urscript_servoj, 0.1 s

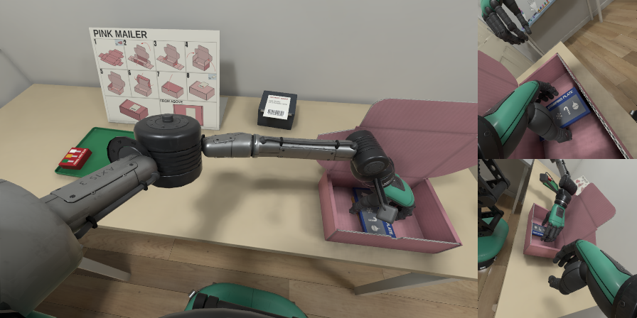R joints 49 101 -58 92 141 -69 -90, 377 -466 922, 2 7 -100, 37 93 8, 27, tips 15 26 124, 21 68 125, 4 68 125, -12 69 121, -27 71 109. L joints 74 -4 -91 74 73 -48 -8, 391 -253 810, -1 0 -100, -8 100 0, 81, tips 15 2 124, 21 -95 125, 4 -95 126, -13 -96 122, -27 -94 107. Torso joints 240. Base. Head 12 45. Camera 134 17 1284, 59 15 -79, 20 -98 -3
servoj([0.8634, 1.7659, -1.0089, 1.6101, 2.4664, -1.2126, -1.5685]) # right
rq_move(182) # right
set_thumb([0.015, 0.026, 0.124]) # right
set_index([0.021, 0.068, 0.125]) # right
set_middle([0.004, 0.068, 0.125]) # right
set_ring([-0.012, 0.069, 0.121]) # right
set_little([-0.027, 0.071, 0.109]) # right
servoj([1.2987, -0.0764, -1.5800, 1.2952, 1.2661, -0.8407, -0.1323]) # left
rq_move(39) # left
set_thumb([0.015, 0.002, 0.124]) # left
set_index([0.021, -0.095, 0.125]) # left
set_middle([0.004, -0.095, 0.126]) # left
set_ring([-0.013, -0.096, 0.122]) # left
set_little([-0.027, -0.094, 0.107]) # left
set_torso([0.240])
set_base([0.000, 0.000, 0.0000])
set_head([0.2077, 0.7867])

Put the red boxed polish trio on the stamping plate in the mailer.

servoj([0.8635, 1.7668, -1.0092, 1.6113, 2.4666, -1.2120, -1.5684]) # right
rq_move(183) # right
set_middle([0.004, 0.067, 0.125]) # right
set_ring([-0.012, 0.068, 0.121]) # right
servoj([1.3351, -0.0592, -1.5511, 1.3464, 1.2755, -0.8835, -0.1030]) # left
rq_move(38) # left
set_ring([-0.013, -0.095, 0.122]) # left
set_little([-0.028, -0.097, 0.106]) # left
set_base([0.000, 0.000, 0.0002])
